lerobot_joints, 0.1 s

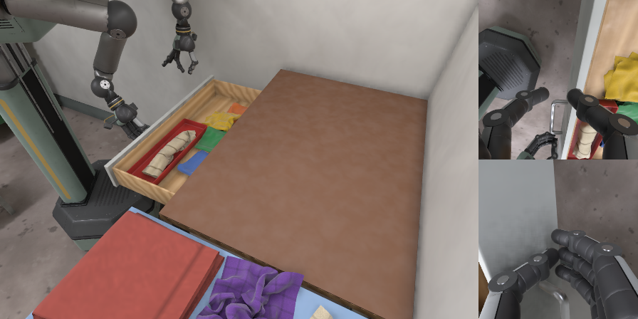R joints 77 -7 -147 112 -83 -46 80, 367 -171 716, 51 -31 -80, -70 40 -59, 0, tips 0 -8 144, 23 2 146, 0 7 147, -23 2 145. L joints 95 25 -116 92 -61 10 -54, 532 109 852, -7 -11 -99, 86 -51 0, 19, tips 0 19 145, 23 -103 129, 0 -18 147, -23 -101 131. Torso joints 744. Base. Camera 688 -1056 1429, 4 71 -70, 100 -7 -2
{"right_j1.pos": 76.5, "right_j2.pos": -7.5, "right_j3.pos": -147.5, "right_j4.pos": 111.9, "right_j5.pos": -83.0, "right_j6.pos": -46.2, "right_j7.pos": 80.2, "right_grip.pos": 0, "right_thumb_x.pos": 0.0, "right_thumb_y.pos": -7.7, "right_thumb_z.pos": 143.9, "right_index_x.pos": 23.0, "right_index_y.pos": 1.9, "right_index_z.pos": 145.6, "right_middle_x.pos": 0.0, "right_middle_y.pos": 6.8, "right_middle_z.pos": 147.3, "right_ring_x.pos": -23.0, "right_ring_y.pos": 2.0, "right_ring_z.pos": 145.5, "left_j1.pos": 95.2, "left_j2.pos": 25.0, "left_j3.pos": -116.2, "left_j4.pos": 91.5, "left_j5.pos": -61.4, "left_j6.pos": 10.0, "left_j7.pos": -53.9, "left_grip.pos": 15, "left_thumb_x.pos": 0.0, "left_thumb_y.pos": 19.3, "left_thumb_z.pos": 144.9, "left_index_x.pos": 23.0, "left_index_y.pos": -102.7, "left_index_z.pos": 128.7, "left_middle_x.pos": 0.0, "left_middle_y.pos": -17.9, "left_middle_z.pos": 146.5, "left_ring_x.pos": -23.0, "left_ring_y.pos": -100.8, "left_ring_z.pos": 130.9, "t1.pos": 744.3, "forward.pos": 0.0, "left.pos": 0.0, "turn_left.pos": 0.0}

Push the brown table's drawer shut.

{"right_j1.pos": 76.8, "right_j2.pos": -7.1, "right_j3.pos": -147.7, "right_j4.pos": 111.6, "right_j5.pos": -82.7, "right_j6.pos": -46.5, "right_j7.pos": 79.6, "right_grip.pos": 0, "right_thumb_x.pos": 0.0, "right_thumb_y.pos": -5.1, "right_thumb_z.pos": 143.1, "right_index_x.pos": 23.0, "right_index_y.pos": 2.0, "right_index_z.pos": 145.6, "right_middle_x.pos": 0.0, "right_middle_y.pos": 1.8, "right_middle_z.pos": 145.3, "right_ring_x.pos": -23.0, "right_ring_y.pos": 1.9, "right_ring_z.pos": 145.4, "left_j1.pos": 95.2, "left_j2.pos": 25.0, "left_j3.pos": -116.2, "left_j4.pos": 91.5, "left_j5.pos": -61.4, "left_j6.pos": 9.9, "left_j7.pos": -53.9, "left_grip.pos": 16, "left_thumb_x.pos": 0.0, "left_thumb_y.pos": 20.1, "left_thumb_z.pos": 145.0, "left_index_x.pos": 23.0, "left_index_y.pos": -102.8, "left_index_z.pos": 128.6, "left_middle_x.pos": 0.0, "left_middle_y.pos": -18.7, "left_middle_z.pos": 146.6, "left_ring_x.pos": -23.0, "left_ring_y.pos": -103.1, "left_ring_z.pos": 129.4, "t1.pos": 744.2, "forward.pos": -0.1, "left.pos": 0.1, "turn_left.pos": 0.0}
